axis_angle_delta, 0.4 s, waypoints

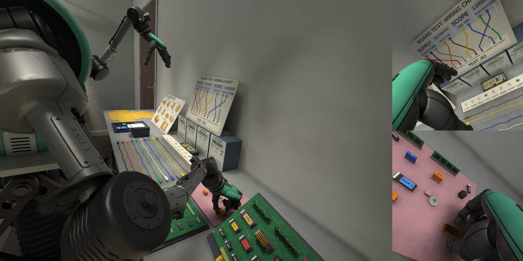R 485 -260 17, -1 -2 -100, 99 -14 0, 13, tips 14 28 124, 15 67 125, 6 44 74, -10 40 66, -22 39 60. L 450 264 498, 0 0 -100, -100 0 0, 96, tips 15 12 123, 21 -106 124, 4 -106 125, -13 -107 122, -28 -104 102. Base. Camera 79 -610 478, 56 77 -31, 82 -57 9

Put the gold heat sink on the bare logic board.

right position: 0.0 0.0 -0.1; rotation: 0.61 0.46 -0.65 0.5; gripper: 0.7; thumb: 0.1 0.4 0.0; index: 0.0 -0.5 0.0; middle: 0.1 -0.1 -0.1; ring: 0.0 0.0 0.0; little: 0.0 0.0 -0.1
left position: 0.0 0.0 0.0; rotation: 0.37 -0.93 -0.02 0.3
